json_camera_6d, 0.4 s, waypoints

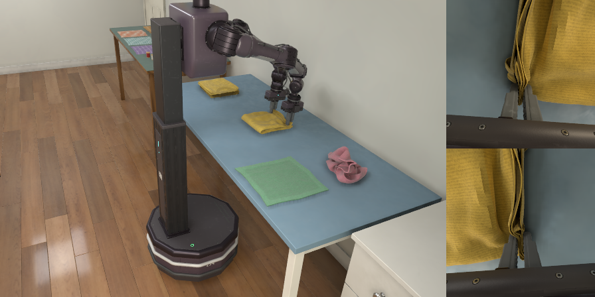R 351 -138 2026, -11 88 46, 89 -12 44, 8. L 279 -211 2148, -11 88 45, -89 11 -44, 7. Base. Camera 1686, 2 -87 -50
{"right": {"position": [0.351, -0.138, 2.026], "rotation": [-0.438, -0.456, 0.775, 0.892, -0.116, 0.436], "gripper": 0.008}, "left": {"position": [0.279, -0.211, 2.148], "rotation": [0.437, 0.453, -0.777, -0.893, 0.114, -0.436], "gripper": 0.007}, "base": [0.000, 0.000, 0.000]}

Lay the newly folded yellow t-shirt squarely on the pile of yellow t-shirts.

{"right": {"position": [0.345, -0.161, 2.008], "rotation": [-0.438, -0.456, 0.775, 0.892, -0.112, 0.439], "gripper": 0.007}, "left": {"position": [0.273, -0.235, 2.132], "rotation": [0.436, 0.458, -0.775, -0.892, 0.109, -0.438], "gripper": 0.007}, "base": [0.000, 0.000, 0.000]}
